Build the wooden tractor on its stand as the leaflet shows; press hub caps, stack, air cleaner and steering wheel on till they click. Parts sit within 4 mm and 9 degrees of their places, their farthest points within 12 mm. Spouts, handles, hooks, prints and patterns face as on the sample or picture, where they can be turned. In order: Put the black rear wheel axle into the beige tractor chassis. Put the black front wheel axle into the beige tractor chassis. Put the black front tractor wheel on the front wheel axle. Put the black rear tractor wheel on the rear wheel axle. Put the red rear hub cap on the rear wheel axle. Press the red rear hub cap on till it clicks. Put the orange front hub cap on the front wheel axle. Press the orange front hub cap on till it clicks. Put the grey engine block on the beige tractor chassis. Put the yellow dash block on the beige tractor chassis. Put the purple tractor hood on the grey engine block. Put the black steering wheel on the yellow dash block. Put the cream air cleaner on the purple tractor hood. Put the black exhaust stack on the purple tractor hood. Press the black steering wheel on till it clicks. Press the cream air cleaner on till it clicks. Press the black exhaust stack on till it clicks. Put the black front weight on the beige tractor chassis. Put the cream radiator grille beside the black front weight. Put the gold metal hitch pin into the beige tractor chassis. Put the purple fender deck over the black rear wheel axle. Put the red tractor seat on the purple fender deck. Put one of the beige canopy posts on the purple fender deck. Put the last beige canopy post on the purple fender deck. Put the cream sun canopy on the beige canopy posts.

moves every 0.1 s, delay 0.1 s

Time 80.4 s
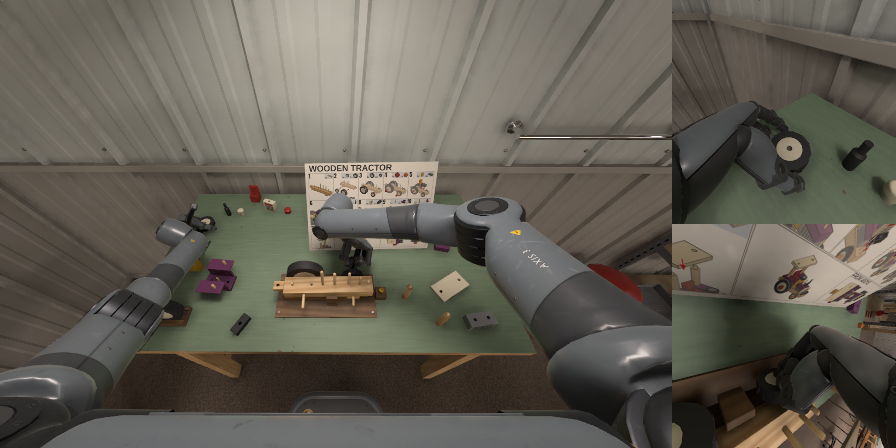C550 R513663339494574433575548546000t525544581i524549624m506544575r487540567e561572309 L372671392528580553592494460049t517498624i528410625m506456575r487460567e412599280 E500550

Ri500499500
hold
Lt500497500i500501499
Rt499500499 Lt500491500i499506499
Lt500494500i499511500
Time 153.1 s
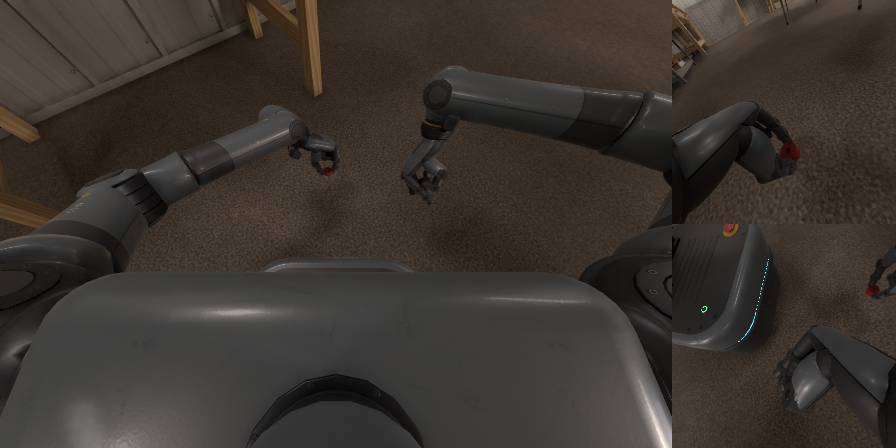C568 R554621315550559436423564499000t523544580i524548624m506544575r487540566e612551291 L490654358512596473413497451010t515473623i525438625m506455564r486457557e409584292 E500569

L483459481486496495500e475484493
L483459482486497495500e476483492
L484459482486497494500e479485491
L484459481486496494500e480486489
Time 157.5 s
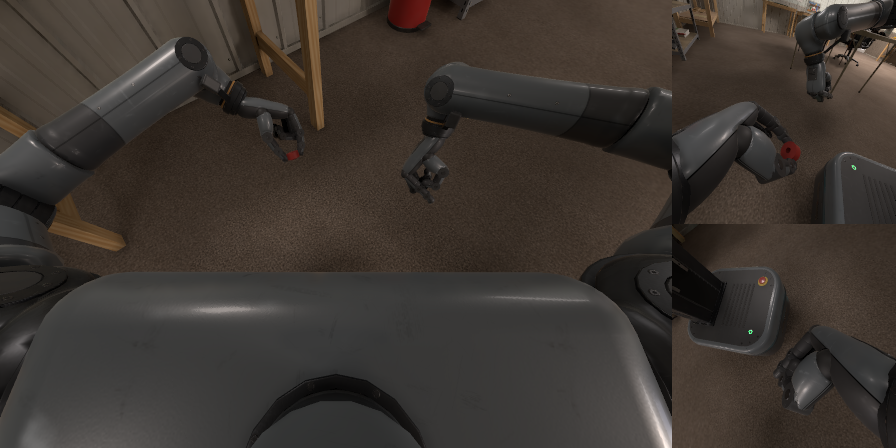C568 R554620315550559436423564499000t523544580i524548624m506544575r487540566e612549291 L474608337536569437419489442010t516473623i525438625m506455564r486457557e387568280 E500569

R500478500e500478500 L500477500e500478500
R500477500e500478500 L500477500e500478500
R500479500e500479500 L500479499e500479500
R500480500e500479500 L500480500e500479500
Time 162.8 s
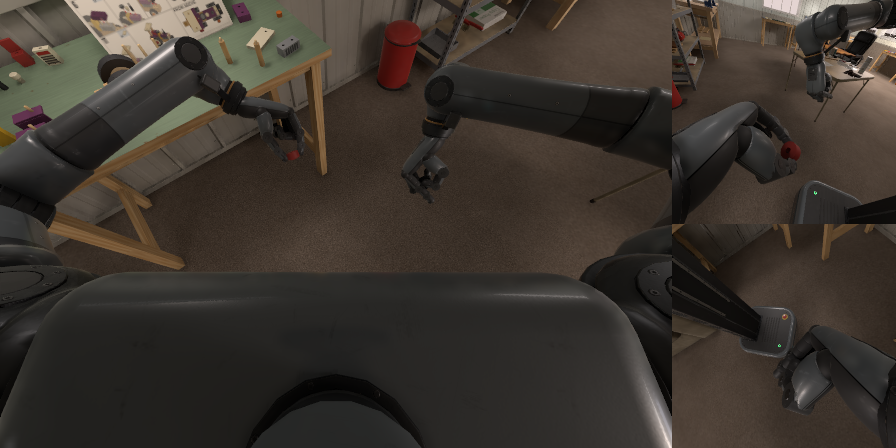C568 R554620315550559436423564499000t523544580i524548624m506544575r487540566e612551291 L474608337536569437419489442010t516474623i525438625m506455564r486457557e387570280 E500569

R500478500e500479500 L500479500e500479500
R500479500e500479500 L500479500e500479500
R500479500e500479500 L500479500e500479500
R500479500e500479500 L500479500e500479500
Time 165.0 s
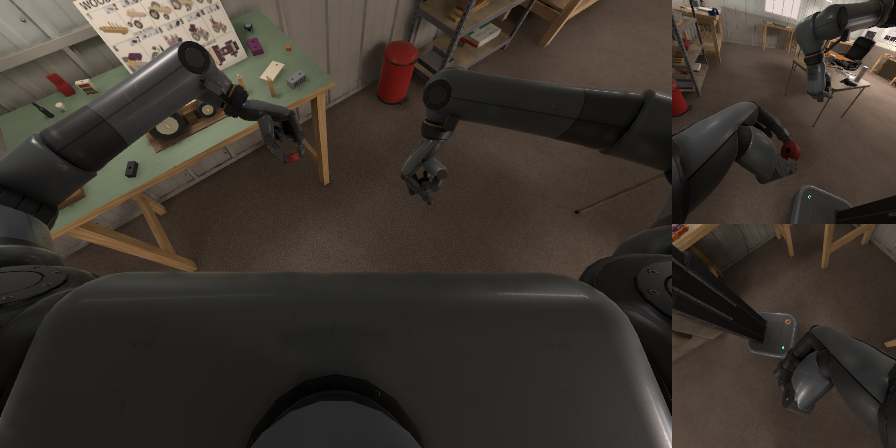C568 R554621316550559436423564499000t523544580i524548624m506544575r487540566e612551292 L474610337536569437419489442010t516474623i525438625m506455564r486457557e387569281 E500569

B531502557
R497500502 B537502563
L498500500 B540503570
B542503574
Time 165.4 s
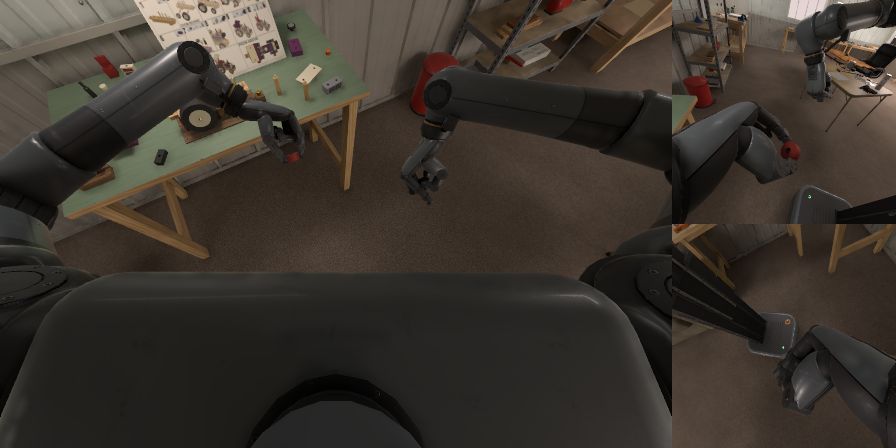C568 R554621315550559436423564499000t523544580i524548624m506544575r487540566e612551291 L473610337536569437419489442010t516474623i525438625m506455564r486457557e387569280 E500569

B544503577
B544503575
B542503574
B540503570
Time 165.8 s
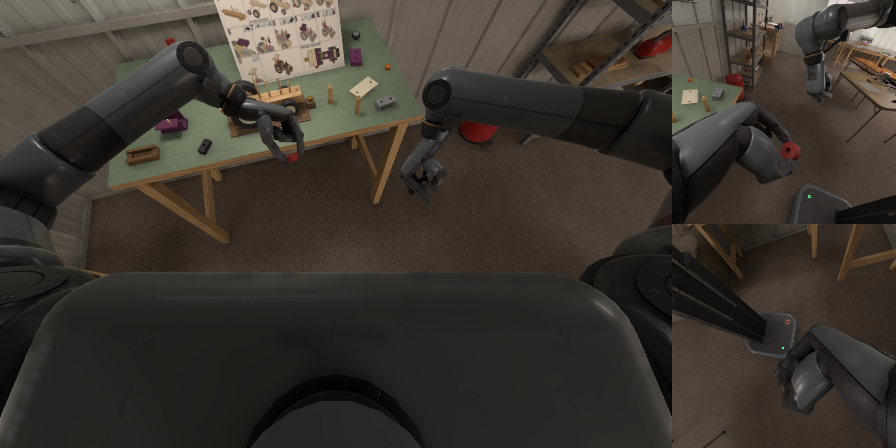C568 R554621315550559436423564499000t523544580i524548624m506544575r487540566e612551291 L473610337536569437419489442010t516473623i525438625m506455564r486457557e387569279 E500569

B536502561
B530502552
L501499498 B524501542
R501499498 B518501531
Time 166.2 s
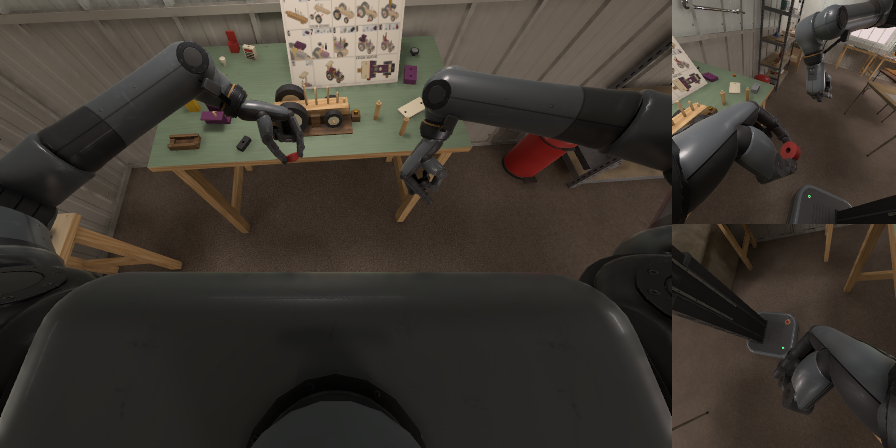C568 R554621315550559436423564499000t523544580i524548624m506544575r487540566e612551291 L473610337536569437419489442010t516473623i525438625m506455564r486457557e387569279 E500569

L502499498 B511501517
R502499498 B505501507
L502498498 B507501501
B517501500
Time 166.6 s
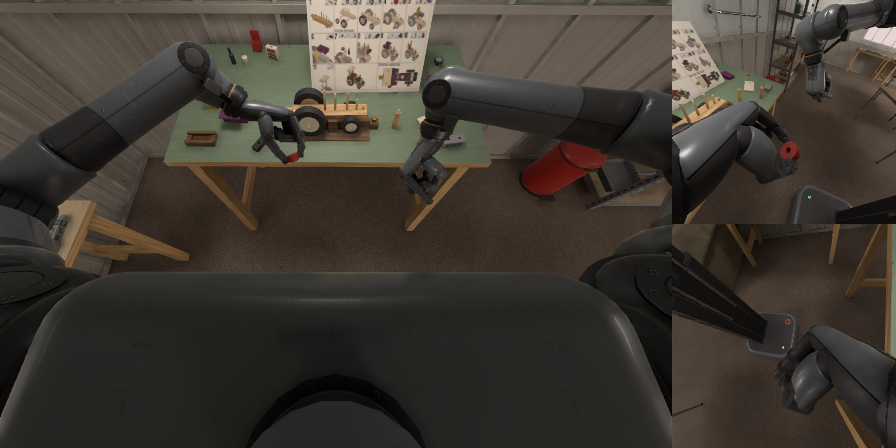C568 R554621315550559436423564499000t523544580i524548624m506544575r487540566e612551291 L474610337536569437419489442010t516473623i525438625m506455564r486457557e388569279 E500569

B529501500
L499503506 B539500498
B548500496
B555500497
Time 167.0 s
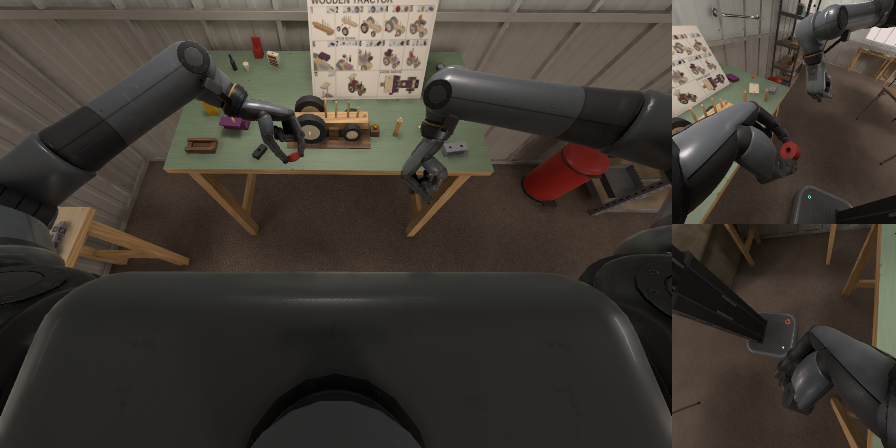C568 R554621316550559436423564499000t523544580i524548624m506544575r487540566e612551292 L474609338536569437419489442010t516474623i525438625m506455564r486457557e387569281 E500569

B560500498
R501500499 B563500498
B564500498
B562500498
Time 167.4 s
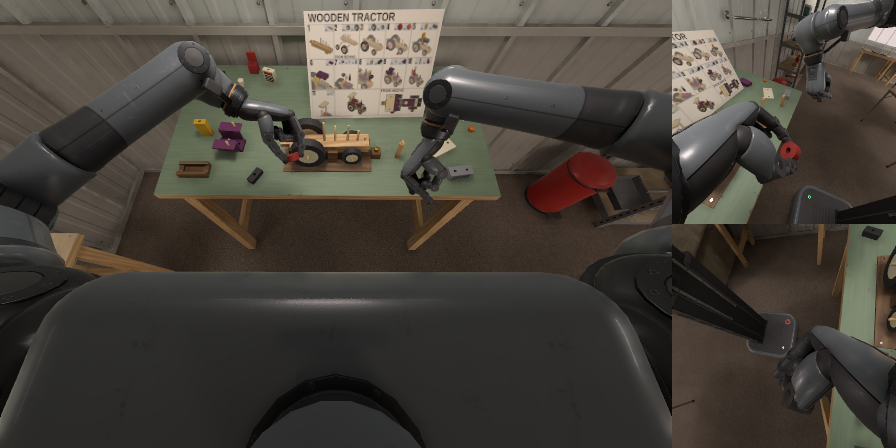C568 R554621316550559436423564499000t523544580i524548624m506544575r487540566e612551292 L474610337536569437419489442010t516474623i525438625m506455564r486457557e387569280 E500569

B559500499
B554500499
B547500499
B539500498
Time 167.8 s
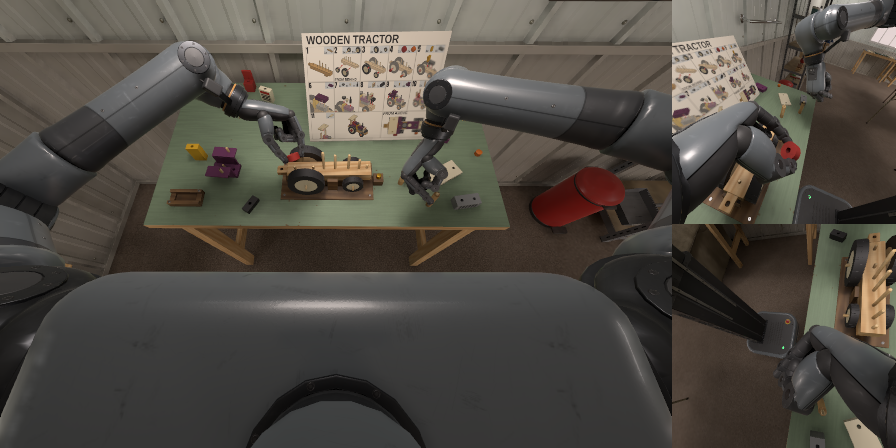C568 R554622315550559436423564499000t523544580i524548624m506544575r487540566e612551293 L474610337536569437419489442010t516474623i525438625m506455564r486457557e387569281 E500569

B529500499
B517500499
B507500499
hold
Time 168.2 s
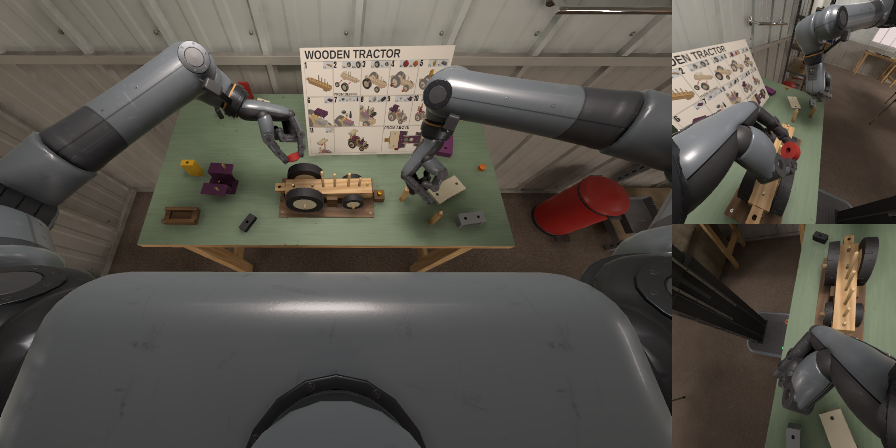C568 R554622315550558436423564499000t523544580i524548624m506544575r487540566e612551290 L474610337536569437419489442010t516473623i525438625m506455564r486457557e387569278 E500569

hold
hold
hold
hold
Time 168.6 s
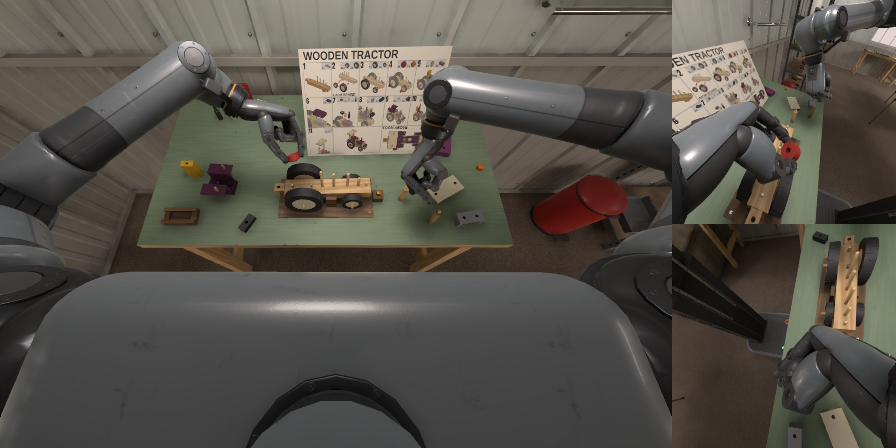C568 R554621315550559436423564499000t523544580i524548624m506544575r487540566e612551292 L474610337536569437419489442010t516474623i525438625m506455564r486457557e387569280 E500569

hold
hold
hold
hold
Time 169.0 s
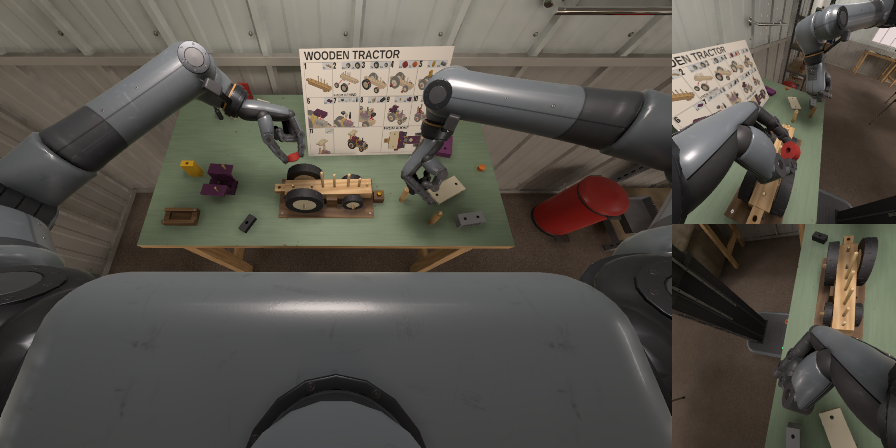C568 R554621315550559436423564499000t523544580i524548624m506544575r487540566e612551291 L474610337536569437419489442010t516474623i525438625m506455564r486457557e387569280 E500569

E500497
E500480
E500454
E500432
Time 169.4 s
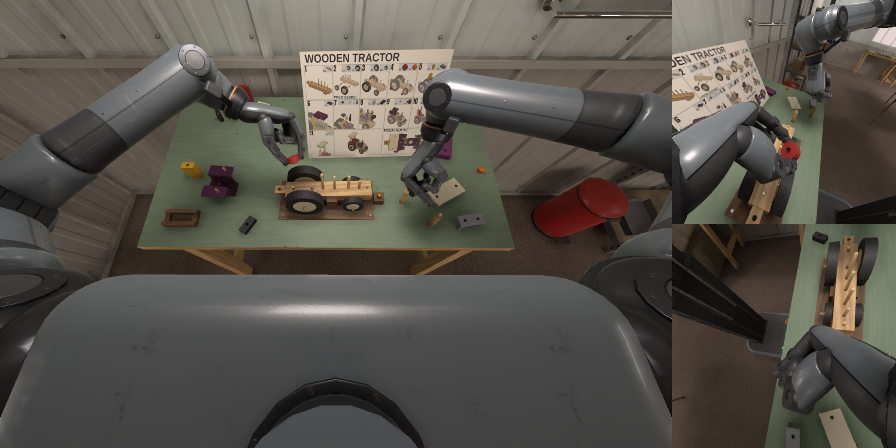C567 R554622315550559436423564499000t523544580i524548624m506544575r487540566e612551291 L474610337536569437419489442010t516474623i525438625m506455564r486457557e387570279 E500568

E500430
E500449
hold
hold
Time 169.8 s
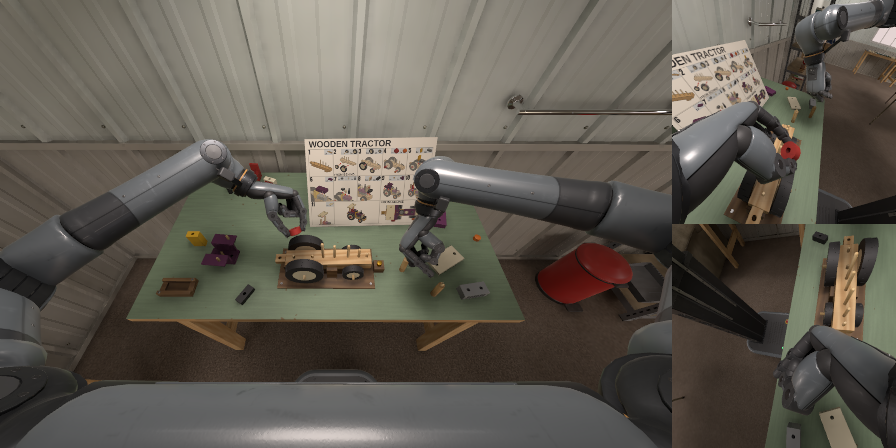C552 R555626310550559436423564499000t523544580i524548624m506544575r487540566e612555286 L474614332536569437419489442010t516474623i525438625m506455564r486457557e387574275 E500552

hold
hold
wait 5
Rt500500502i500503501
Rt499499514i501517504
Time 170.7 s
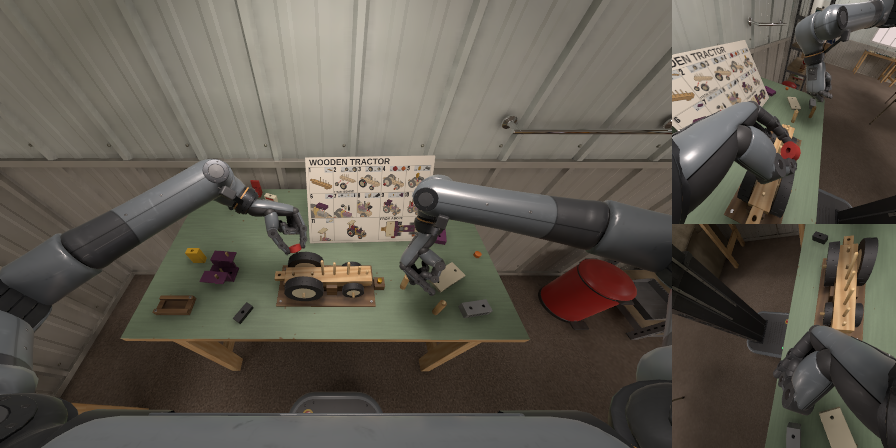C550 R555627309550559436423564499000t523544581i524548624m506544575r487540566e612556285 L474615331536569437419489442010t516474623i525438625m506455564r486457557e387575274 E500550

Rt497483536i504537504
Rt494455539i504545500
Rt495446524i504541496
Rt497462506
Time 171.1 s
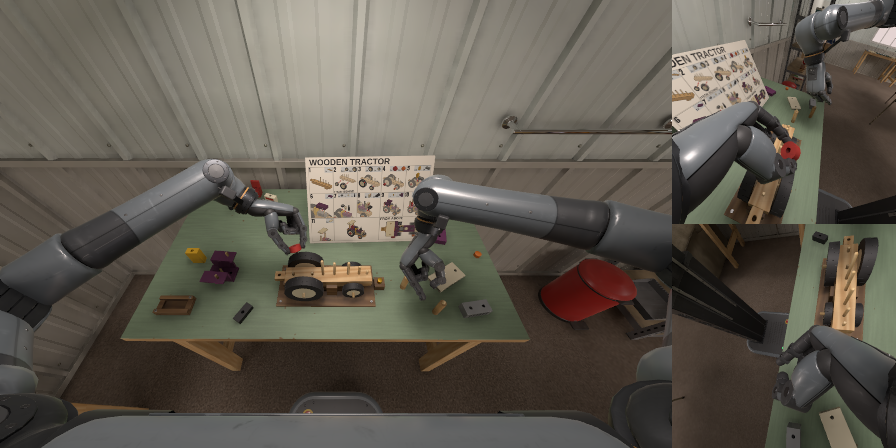C550 R555627309550559436423564499033t519515622i527586628m506544575r487540566e612556285 L474615331536569437419489442010t516474623i525438625m506455564r486457557e387575274 E500550

Rt499483498
Rt500495498
hold
R499499501500501499500t500507502i499494501 L500499500
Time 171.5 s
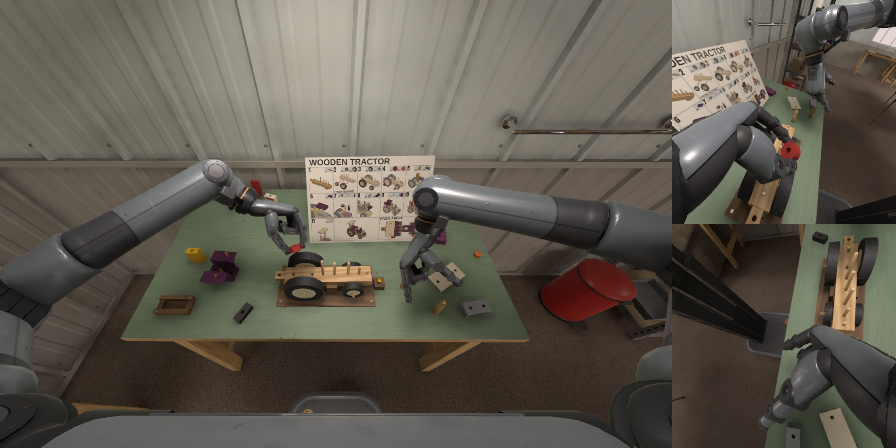C550 R555627309550559436423564499070t517488622i529605624m506544575r487540566e612556285 L474615331536569437419489442010t516474623i525438625m506455564r486457557e387575274 E500550

R497499502501504499500t500513502i499488501 L500497500
R494497504501508497500t500514501i499489500 L500493500
R491496507501512495500t500509500i499492499 L501490500
R488495509502515494500i499492499 L503490500498498498500t504482495
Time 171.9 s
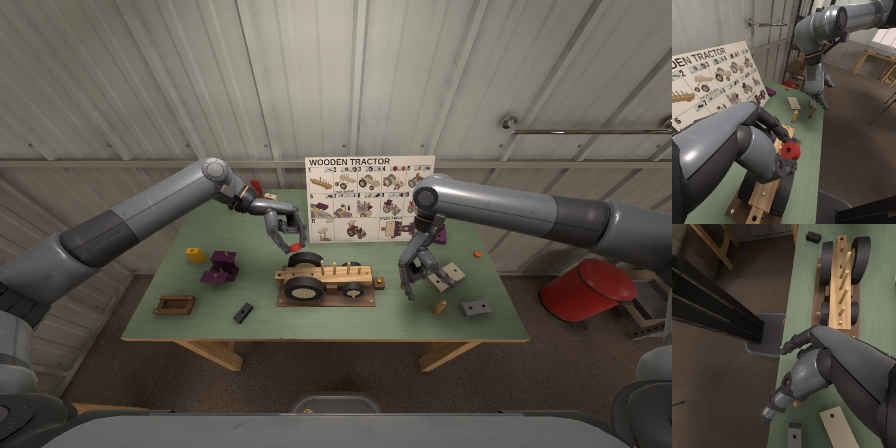C550 R553626311546558433426567506051t517500624i528591625m506544575r487540566e612556286 L474613331536569437419489442010t516474623i525438625m506455564r486457557e387574274 E500550

R487494510502516493500i499489500 L507493500495496495500
R487493510501517493500t500502498i499488500 L512497500492493492500
R487494510500517493500t500509499i499494500 L516500501490491490500
R487494510500517493500t500512500i500495500 L518502501490490489500
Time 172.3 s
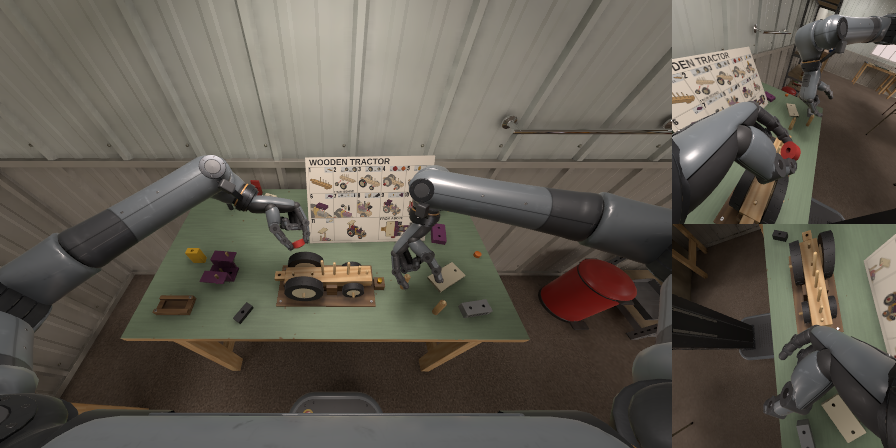C550 R547624314536556425435573522041t517504624i527580625m506544575r487540566e610555288 L477611331544562435422490438010t516474623i525438625m506455564r486457557e388575274 E500550

R487494510499517493500t500511500i500496500 L518503501490490488500
R487494510498517493500t500504500i499492499m500500499 L518503500490490488500
R487494509498517493500t500498500i500499500m500501500 L519502500490490487500
R487494509498518493500t500502500i500501500 L519502500491489487500
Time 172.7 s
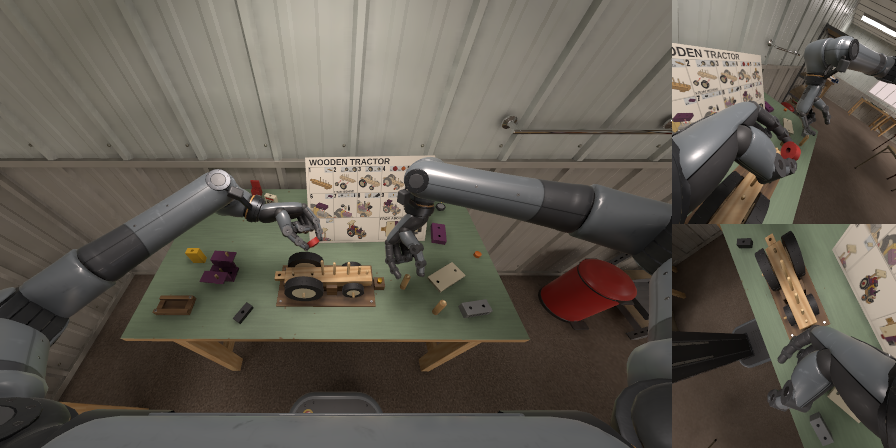C550 R540621318520550416453580537026t517516623i526572625m506544575r487540566e607555291 L487611332565541435432494427010t516474623i525438625m506455564r486457557e391584271 E500550

R488494509497518494500t500509499i499493499m500500499r500500499 L519503500492489487500
R488495510496517494500t500502500i500501500m500499500r500500501 L518503499492490488500
R487495510496517494500t500500501r500500501e492497508 L516503499493492489500
R487494509495517495500t500498501m500500501e493496507 L512502499495494491500
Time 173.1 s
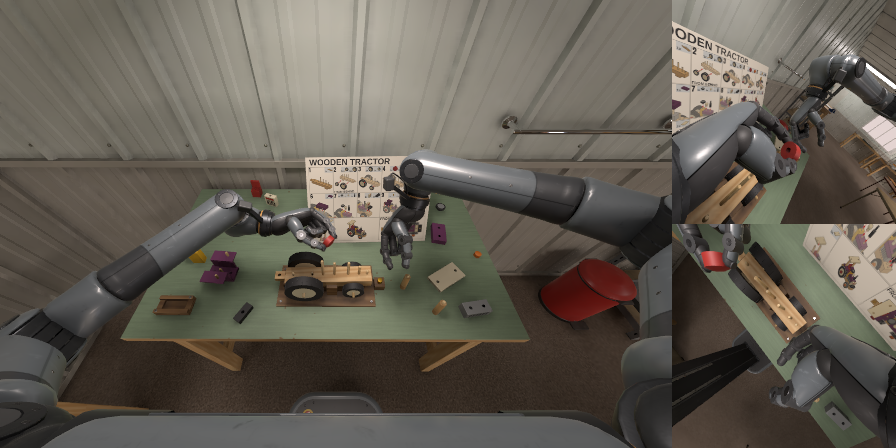C550 R535619322504546411470585543020t517520623i526570624m506544574r487540566e605555293 L494611332578522442441496419010t516474623i525438625m506455564r486457557e393591267 E500550

R488494509495517495500 L508501500497495494500
R488495509494517495500 L505500500499497497500
R488494509494517496500
R487494508494517497500
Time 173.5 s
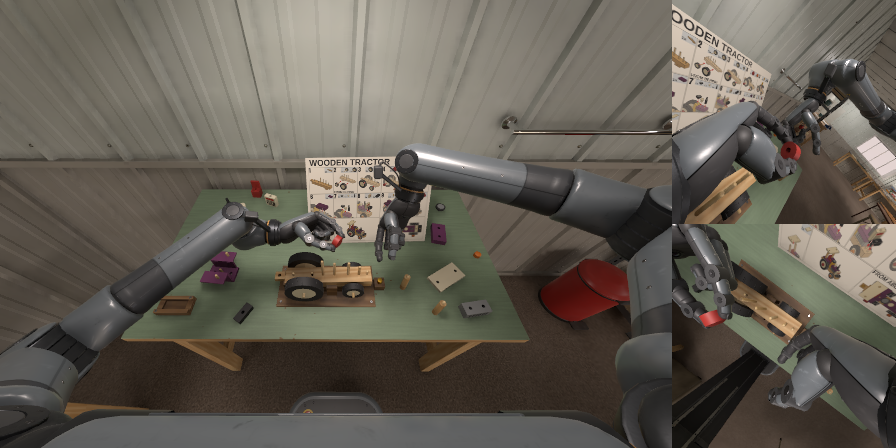C550 R528616326482538409490591541025t517518624i526574625m506544575r487540567e602554296 L499612332584511447447498415010t516474623i525438625m506455564r486457557e396596264 E500550

R488495509493518497500
R488495509493518498500
R488494508493517498500
R488494508493517499500
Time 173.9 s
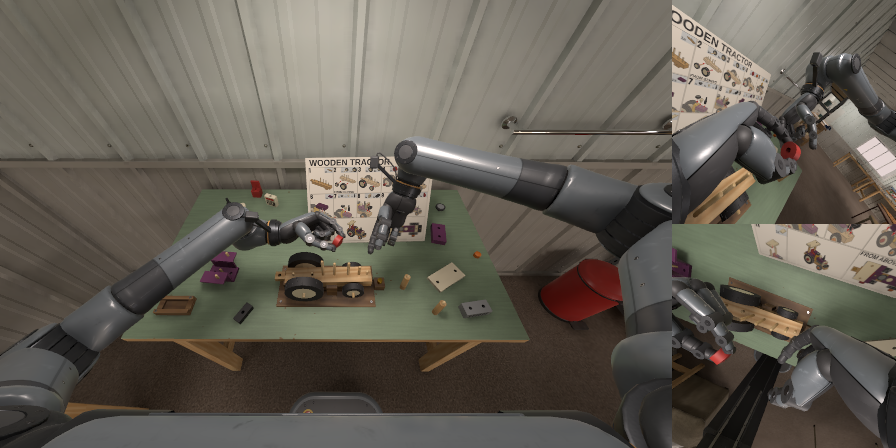C550 R522613330460531414503595532025t517518624i526574625m506544575r487540567e601555297 L499612332584511447447498415010t516474623i525438625m506455564r486457557e396596264 E500550

R488495508493517499500
R488495507492517500500
R488495507492518501500e502497499
R488495507493517501500e502497499
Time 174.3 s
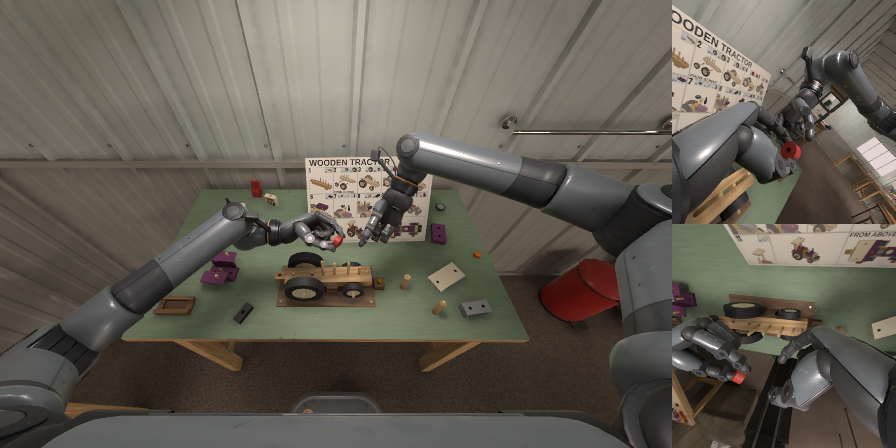C550 R517611333442523422511597521025t517518624i526574625m506544575r487540567e600555297 L499612332584511447447498415010t516474623i525438625m506455564r486457557e396595264 E500550

R490495507494515501500
R492496505496511501500
R495498503497508501500
R497499501
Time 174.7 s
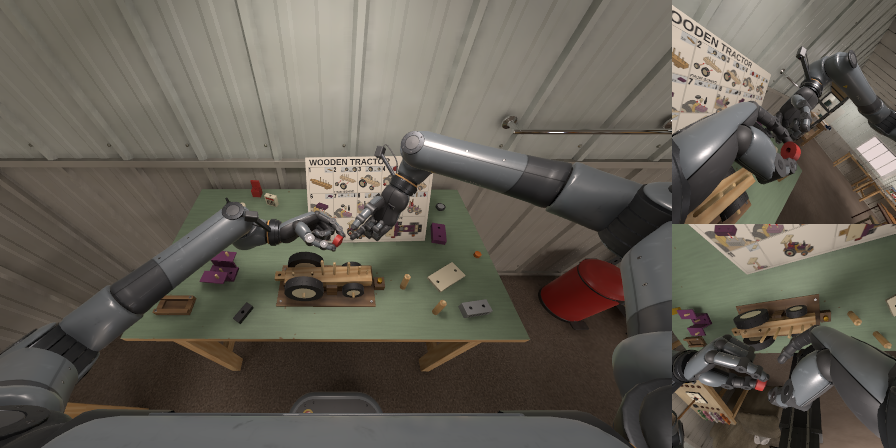C550 R511608337425516435513599509025t517518624i526574625m506544575r487540567e602554297 L499611332584511447447498415010t516474623i525438625m506455564r486457557e395595264 E500550

hold
R500500500500501500500
hold
hold
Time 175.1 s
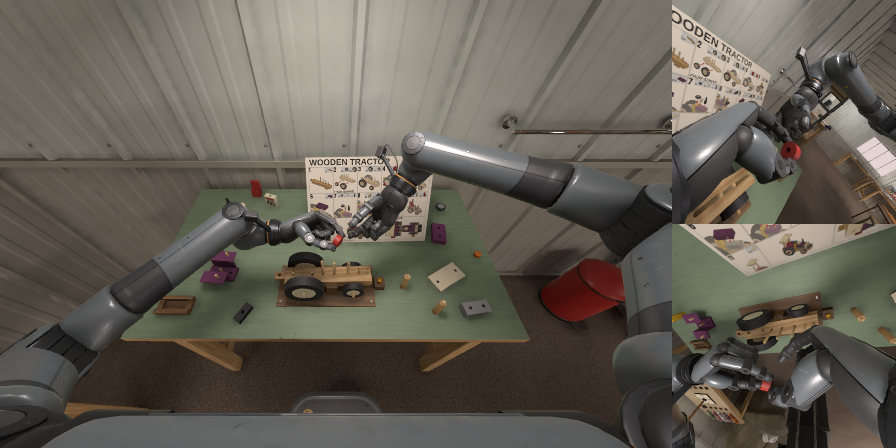C550 R511608337423515438513599508025t517518624i526574625m506544575r487540567e602554296 L499611332584511447447498415010t516474623i525438625m506455564r486457557e396595264 E500550

hold
R499500499
R497500498
R494500495500499500500
R492501493
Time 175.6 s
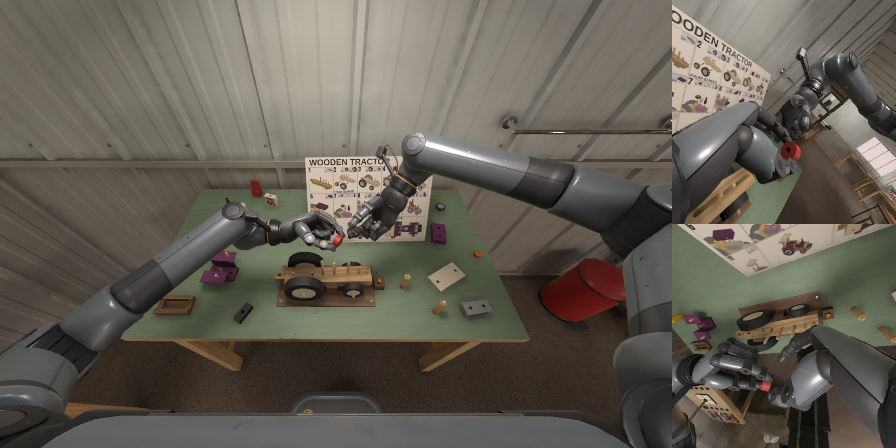C550 R510608337423515438513599508025t517518624i526574625m506544575r487540567e602554296 L499611332584511447447497415010t516474623i525438625m506455564r486457557e395595264 E500550

R490501491
R489502490
R488502490
R489502491
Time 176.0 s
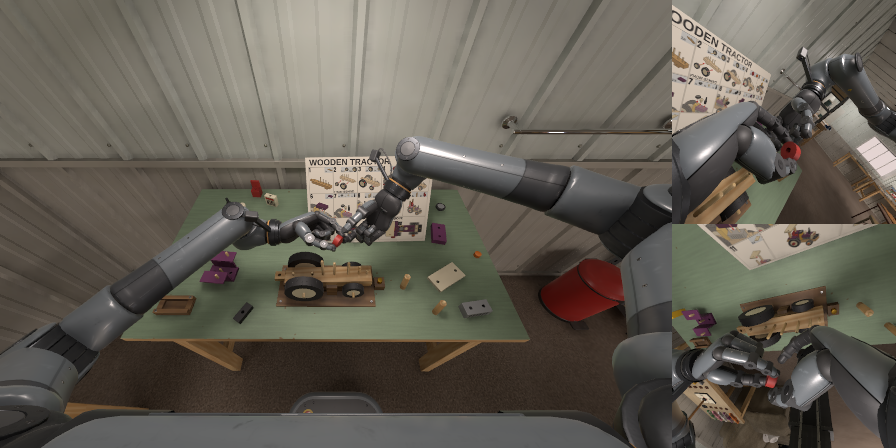C550 R506609333424515437513599508025t517518624i526574625m506544575r487540567e601555297 L499611332584511447447498415010t516474623i525438625m506455564r486457557e395595264 E500550

R492501494
R495501496
hold
hold
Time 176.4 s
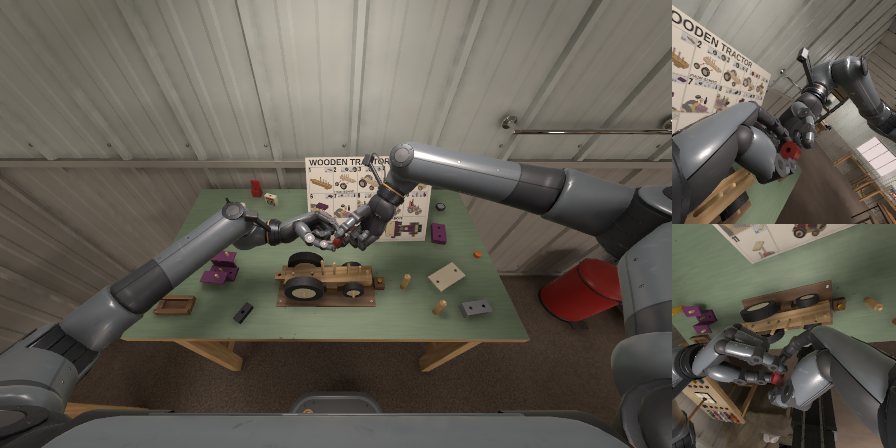C550 R503610330424515437513599508025t517518624i526574625m506544575r487540567e601555297 L499611332584511447447498415010t516474623i525438625m506455564r486457557e396595264 E500550

hold
Rt500508499i500495500
Rt500513499i499489500
Rt500512500i499489500
Rt500502500i500498500m500500499r500500499
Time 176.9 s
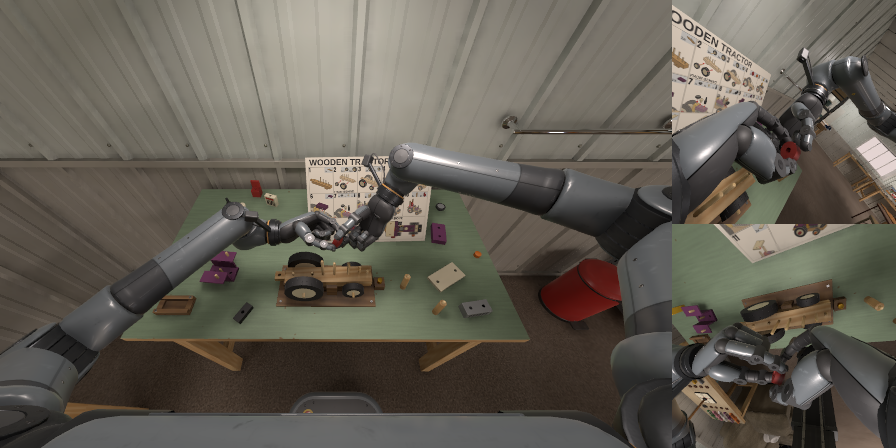C550 R503610330424515437513599508012t517527623i525567625m506544575r487540567e601555297 L499611332584511447447498415010t516474623i525438625m506455564r486457557e395595264 E500550

Rt501506498i500494498m500500498r500500498
Rt502513495i499487495m500500497r500500497
Rt502517495i499485495m500500497r500500497
Rt502515496m500500497r500500497
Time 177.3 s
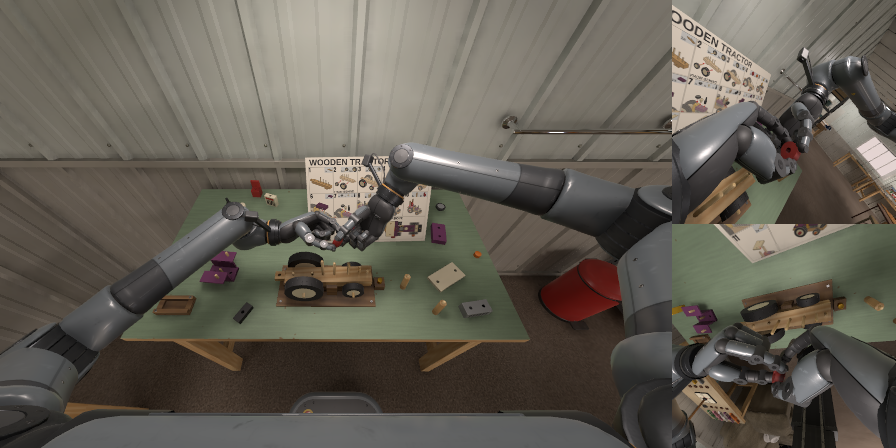C550 R502610330424515437512599508010t517528623i525565624m506544573r487540565e601555297 L499611332584511447447498415010t517474623i525438625m506455564r486457557e395595264 E500550

Rt503517496i499484495m500500497r500500497
Rm500500497r500500497
Rm500500497r500500497
hold
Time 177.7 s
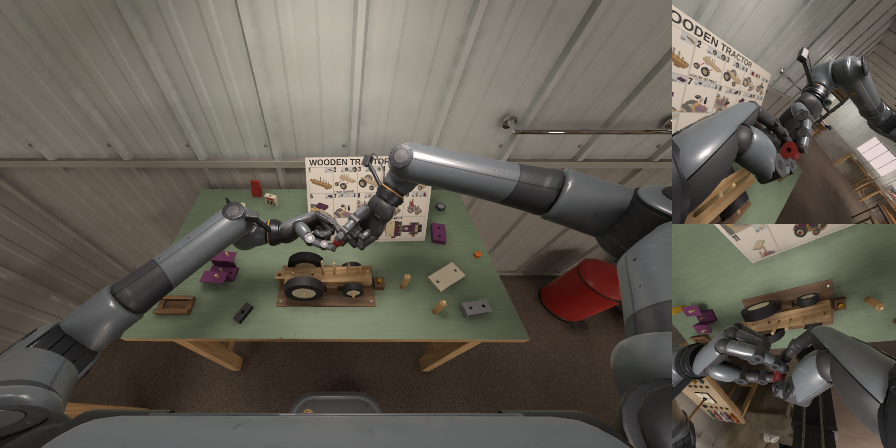C550 R502610330424515437513599508009t516529623i525565624m506544569r487540561e601555297 L499611332584511447447498415010t517474623i525438625m506455564r486457557e396595264 E500550

Rt503516495m500500497r500501497
hold
Rm500500497
Rm500501498r500501499 Lt501491498i499510497
L499499500t500499500i500501500
Lt500501500i500499500
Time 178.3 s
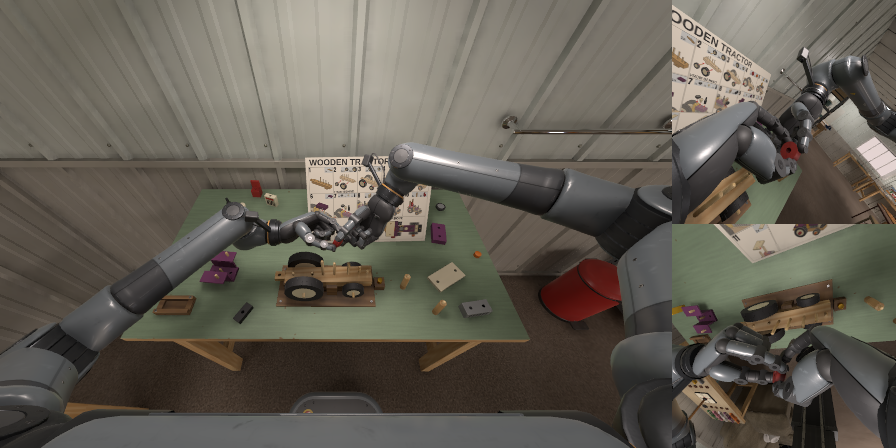C550 R502610330424515437513599508009t516529623i525565625m506544564r487542557e601555297 L499612332584511447447498415011t516474623i525438625m506455564r486457557e395595264 E500550

Lt500501500i500499500
Lt501502500i500499500
Lt501503500i500498500
Lt501505500i501493499m500501504r500501504
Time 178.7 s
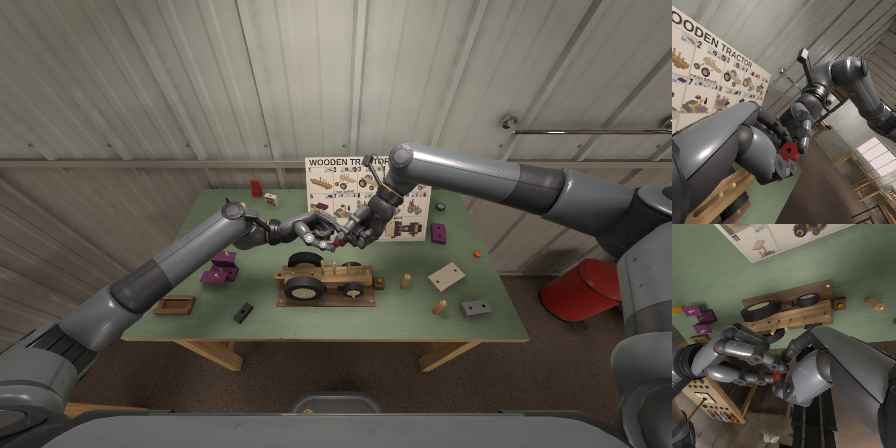C550 R503610330424515437513599508009t515530623i525565625m506545564r487542557e601555297 L499611332584511447447498415014t516476624i525435625m506455564r486457557e395595264 E500550

Lt500503500m500501507r500501505
L494499504t500499500i500496500m500501507r500501505
L485498509t500499500m500500506r500501505e498496503
L481498512t500499500m500500504r500501504e497495503
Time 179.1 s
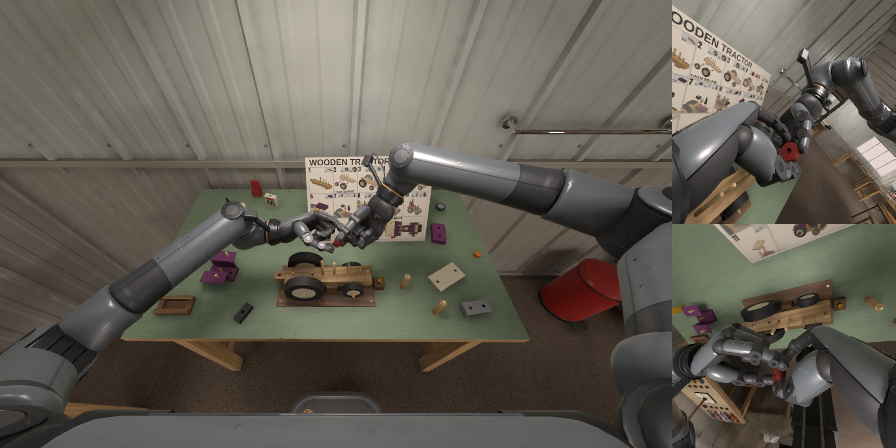C550 R503610330424515437513599508009t515530623i525565625m506545564r487542557e601555297 L497611334584511447447498415019t517479624i526429625m506457571r487458562e395595265 E500550

L482499512r500501504e499497503
L488499509m500500502e500499502
Le500499501
hold
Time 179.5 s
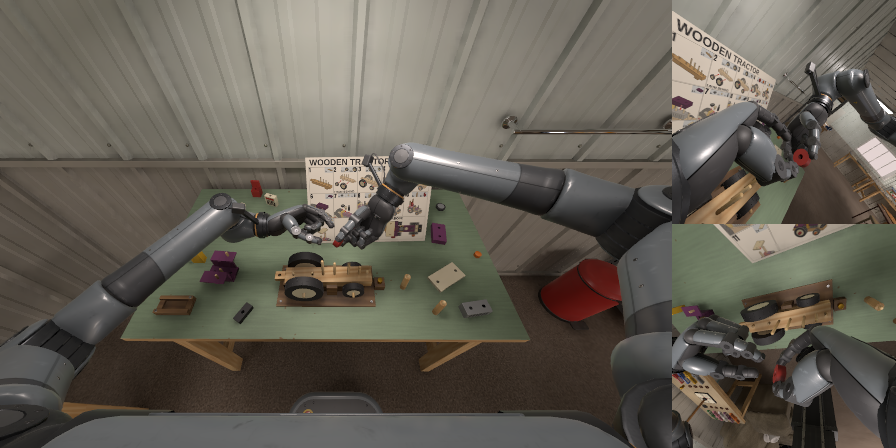C550 R503610330424515437513599508009t515530623i525565625m506545564r487542557e601555297 L490611338584511447447497415019t517478624i526429625m506457575r487460567e395594265 E500550

Rt505516495r500501499 L500499499
hold
Lt504498500i500496500m500500501
Lt529484498i502478499m500500514r500501506
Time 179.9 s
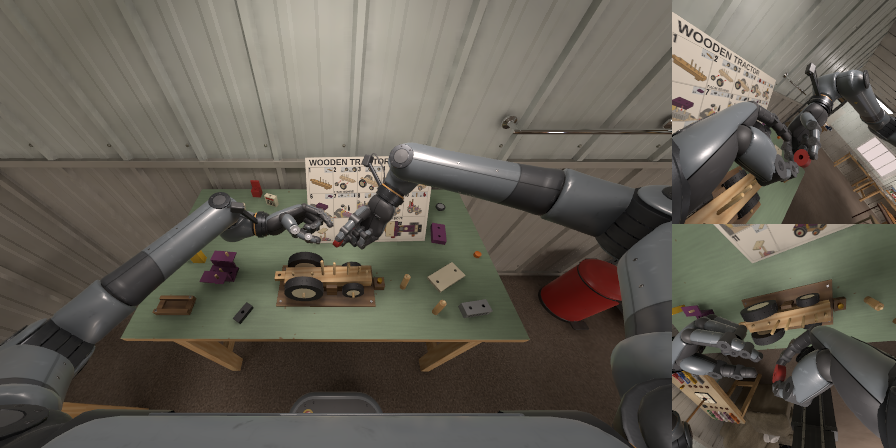C550 R503610330424515437513599508009t516530623i525565625m506545564r486543556e601555297 L490610338584511447447498415019t517478624i526429625m506457575r487460567e394593265 E500550

Lt548464486i504456492m500471544r500493531
Lt546447469i506440476m500419542r497453551
Lt518440458i505454474m500400511r492403526
Lt493453465m500427484r492412500
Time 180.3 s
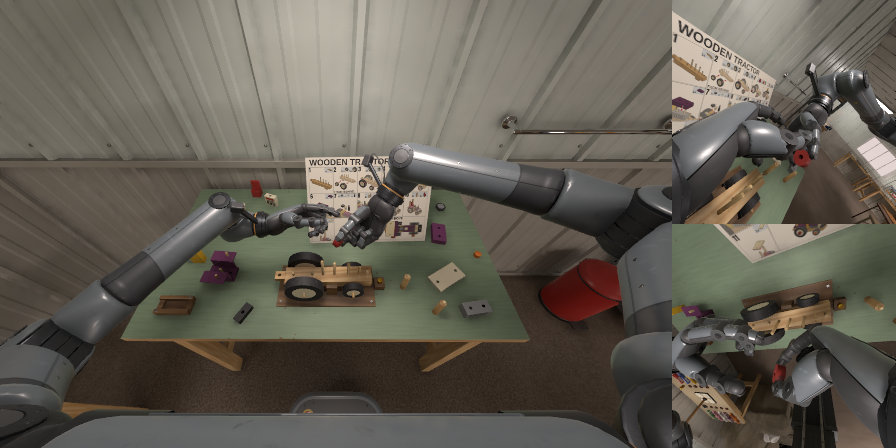C550 R503610330424515437513599508009t517530623i525565625m506545564r486543556e601555297 L490610338584511447447497415031t573435602i531373611m506402627r486433615e394593265 E500550

Lt486474481i501492491
Lt491492496i500501501m500494495r499488491
Lt497506506i497523519m500522513r501506504
Lt493521512i494555530m500569515r504542516
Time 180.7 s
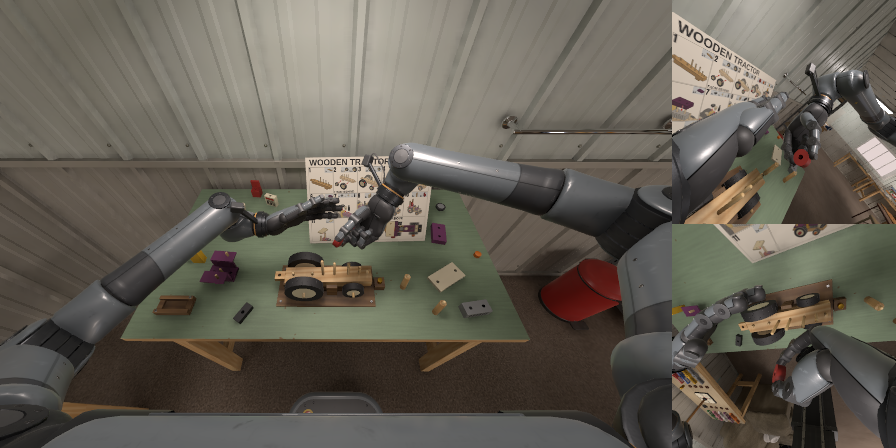C550 R503610330424515437513599508009t517530623i525565625m506545564r486543556e601555297 L490610338584511447447497415027t562400576i533359598m506353607r479362604e394593265 E500550

Lt483534511i492580521m500594481r508584498
Lt471543501i493567506m500572455r507582461
Lt471536496i497536497m500531457r503548453
Lt480523493r501513470
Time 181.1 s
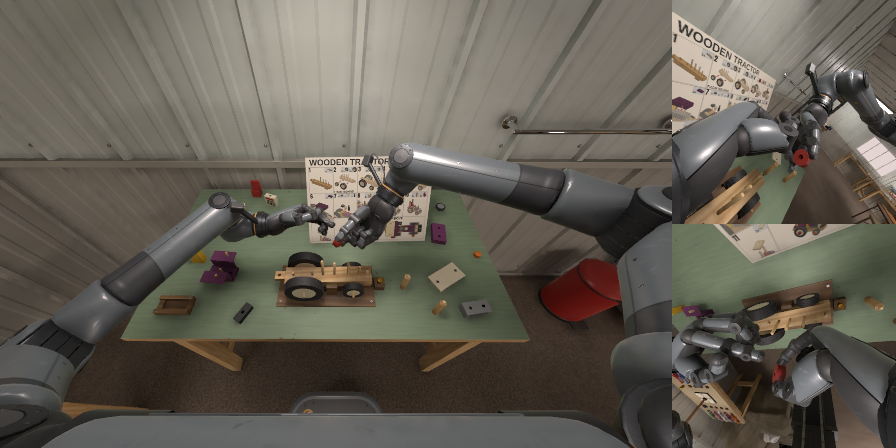C550 R503610330424515437513599508009t517530623i525565625m506545564r486543556e601555297 L490610338584511447447498415000t538439587i524444626m506454587r487456588e394593265 E500550

Lt490509495i500502499m500501494
Lt490505494i500497501m500500498r500501494
L501499501499501501500t491504496i501493503r500500495
L501498501499501503500t491503494m500500499
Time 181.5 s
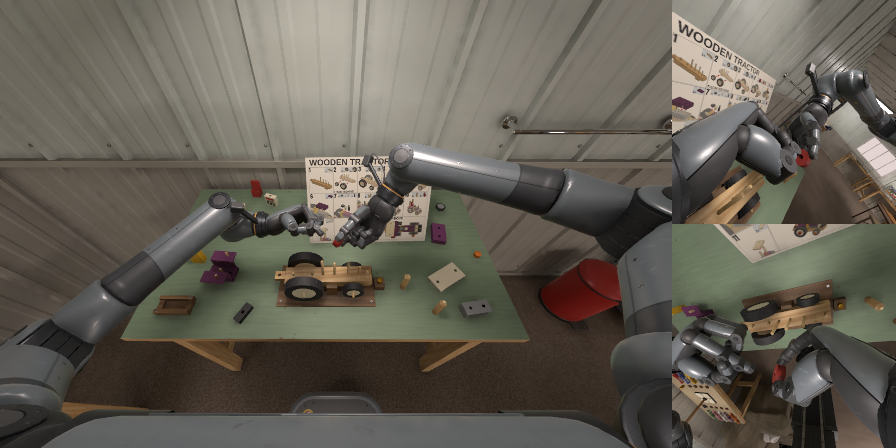C550 R503610330424515437513599508009t517530623i525565625m506545564r486543556e601555297 L490610338584511447447497415000t534454587i523462620m506456576r487460570e394593265 E500550

L502496503498503506500t491504496r500499499
L502495505496505510500t492504495
L501495509495505514500t492505496i501489504
L498499512495505516500t493505495i501488505
